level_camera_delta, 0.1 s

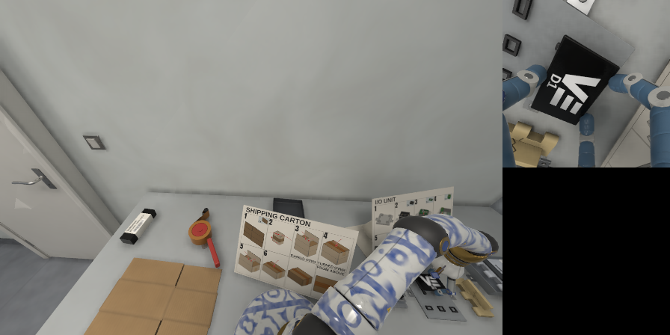R 701 750 282, 0 100 0, 6 0 100, 66, tips 0 -54 147, 29 18 147, -29 18 147. Base. Camera 1631, 0 60 80, 100 0 0

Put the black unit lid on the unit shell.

R494468500500500500485t500509500i498495499m502495499 B500500500
